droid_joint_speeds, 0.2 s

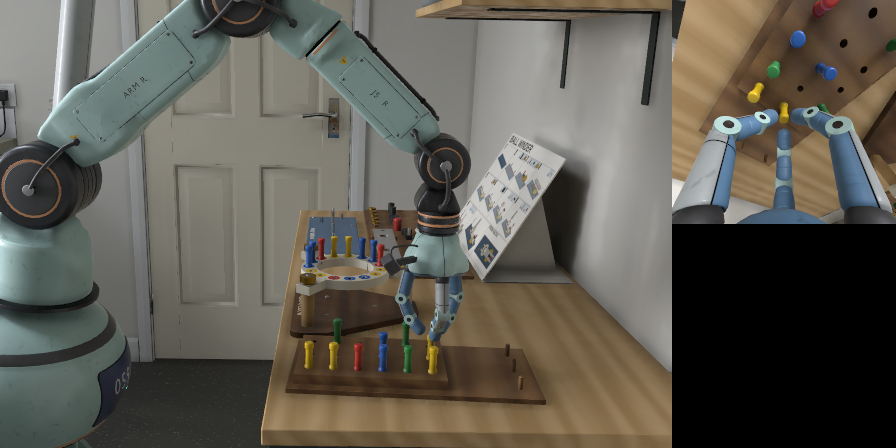R joints 2 33 92 1 46 -98, 522 -15 74, 0 0 -100, -10 99 0, 19, tips 0 -16 146, 15 9 147, -16 9 146. Torso joints 243. Base. Camera 350 -990 485, 2 97 -25, 100 -2 2

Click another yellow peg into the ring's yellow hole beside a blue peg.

[0.00, 0.07, 0.01, 0.00, -0.08, 0.00, 0.92, 0.000, 0.011, 0.002, -0.011, -0.006, 0.001, 0.011, -0.005, 0.001, 0.000, 0.000, 0.000, 0.00]
